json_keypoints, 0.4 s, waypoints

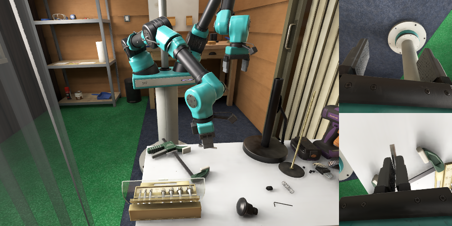R 792 39 87, 9 18 -98, 98 -19 5, 7. L 517 263 300, 0 0 -100, 0 -100 0, 84. Camera 1363 -190 496, -90 14 -42, 16 99 -3
{"right": {"points": [781.8, 17.9, 204.6, 779.0, 42.0, 86.3, 805.1, 36.9, 87.6]}, "left": {"points": [517.4, 263.7, 420.2, 517.1, 211.2, 300.4, 517.1, 315.4, 300.1]}}

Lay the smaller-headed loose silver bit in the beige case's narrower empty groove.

{"right": {"points": [795.3, -39.6, 204.3, 821.1, -23.8, 87.7, 835.0, -37.9, 90.6]}, "left": {"points": [517.3, 263.7, 420.2, 517.1, 211.3, 300.4, 517.1, 315.5, 300.1]}}
